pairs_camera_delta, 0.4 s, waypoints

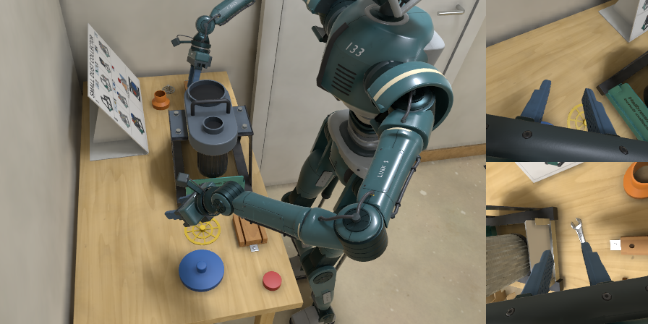R -177 -265 1548, -24 93 27, -33 -34 88, 40. L -167 116 1126, -65 18 74, 53 -58 61, 45. Base. Camera 1084, 6 -69 -72

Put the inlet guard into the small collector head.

R: position x=-77 y=-17 z=+85 rotation rx=-7.9 ry=+5.0 rz=+20.1 | L: position x=+0 y=+0 z=+0 | base forward=+0 left=+0 turn_left=+0.0
